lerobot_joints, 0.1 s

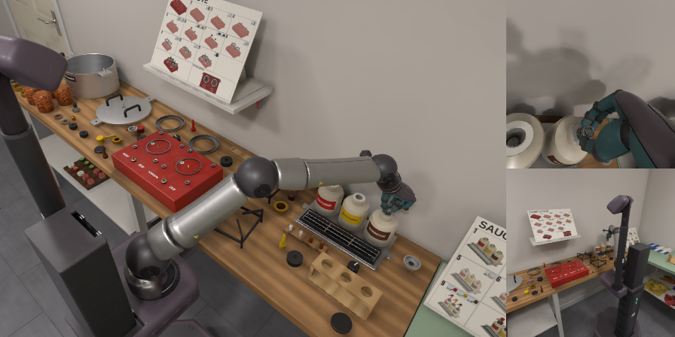R joints 35 52 1 44 3 47 -6, 681 -399 155, 1 1 -100, 87 -50 0, 13, tips 15 31 124, 24 58 126, 6 60 125, -10 43 56, -22 42 51. Torso joints 616. Base. Camera -200 -519 942, 60 46 -65, 64 -77 5
{"j1.pos": 35.3, "j2.pos": 51.7, "j3.pos": 1.4, "j4.pos": 44.2, "j5.pos": 3.0, "j6.pos": 47.0, "j7.pos": -5.9, "grip.pos": 14, "thumb_x.pos": 14.9, "thumb_y.pos": 30.7, "thumb_z.pos": 124.2, "index_x.pos": 24.5, "index_y.pos": 58.0, "index_z.pos": 125.7, "middle_x.pos": 6.3, "middle_y.pos": 60.2, "middle_z.pos": 125.3, "ring_x.pos": -10.4, "ring_y.pos": 43.1, "ring_z.pos": 55.7, "little_x.pos": -21.7, "little_y.pos": 41.5, "little_z.pos": 50.5, "t1.pos": 616.3, "forward.pos": 0.0, "left.pos": 0.0, "turn_left.pos": 0.0}

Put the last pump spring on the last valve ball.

{"j1.pos": 35.4, "j2.pos": 51.9, "j3.pos": 1.4, "j4.pos": 44.9, "j5.pos": 3.0, "j6.pos": 46.1, "j7.pos": -6.0, "grip.pos": 1, "thumb_x.pos": 15.8, "thumb_y.pos": 41.1, "thumb_z.pos": 121.3, "index_x.pos": 22.9, "index_y.pos": 51.9, "index_z.pos": 123.6, "middle_x.pos": 6.1, "middle_y.pos": 55.4, "middle_z.pos": 123.3, "ring_x.pos": -10.5, "ring_y.pos": 42.8, "ring_z.pos": 55.6, "little_x.pos": -21.3, "little_y.pos": 41.5, "little_z.pos": 50.5, "t1.pos": 616.3, "forward.pos": 0.0, "left.pos": 0.0, "turn_left.pos": 0.0}
